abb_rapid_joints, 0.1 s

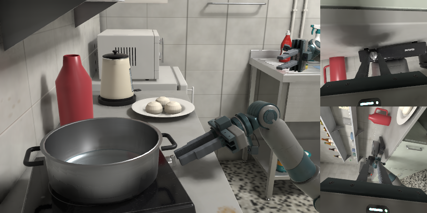R joints 59 52 -54 120 -54 34 -134, 539 -44 1082, 10 99 -10, -1 -10 -99, 28. L joints 20 -8 24 130 139 77 11, 554 534 898, 49 78 -39, -85 53 0, 28. Torso joints 625. Camera 95 1126 1287, 64 -70 -31, -74 -67 1
T_ROB_R: MoveAbsJ [59.4,52.4,-54.1,120.4,-54.4,33.5,-134.0], vmax, fine, tool0;
T_ROB_R: g_MoveTo 27.7;
T_ROB_L: MoveAbsJ [19.9,-7.7,23.8,129.8,139.0,77.0,11.1], vmax, fine, tool0;
T_ROB_L: g_MoveTo 28.1;
Set_torso [625.3];

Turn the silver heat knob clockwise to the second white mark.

T_ROB_L: MoveAbsJ [20.1,-6.4,24.9,127.7,140.3,75.8,11.8], vmax, fine, tool0;
T_ROB_L: g_MoveTo 27.6;
